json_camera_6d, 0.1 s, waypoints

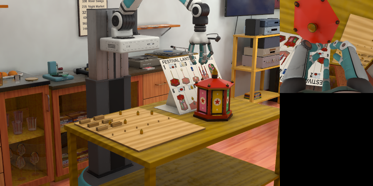R 301 -162 1971, 1 97 23, -100 1 0, 43, tips 0 -29 147, 28 -9 147, 18 24 147, -17 23 147, -28 -9 147. Base. Camera 605, 0 -97 -24
{"arm": {"position": [0.301, -0.162, 1.971], "rotation": [-0.002, 0.233, -0.972, -1.000, 0.011, 0.004], "gripper": 0.043, "thumb": [0.000, -0.029, 0.147], "index": [0.028, -0.009, 0.147], "middle": [0.018, 0.024, 0.147], "ring": [-0.017, 0.023, 0.147], "little": [-0.028, -0.009, 0.147]}, "base": [0.000, 0.000, 0.000]}

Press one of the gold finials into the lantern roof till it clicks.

{"arm": {"position": [0.258, -0.146, 1.974], "rotation": [0.165, 0.231, -0.959, -0.986, 0.040, -0.160], "gripper": 0.043, "thumb": [0.000, -0.029, 0.147], "index": [0.028, -0.009, 0.147], "middle": [0.018, 0.024, 0.147], "ring": [-0.016, 0.023, 0.147], "little": [-0.027, -0.009, 0.147]}, "base": [0.000, 0.000, 0.000]}
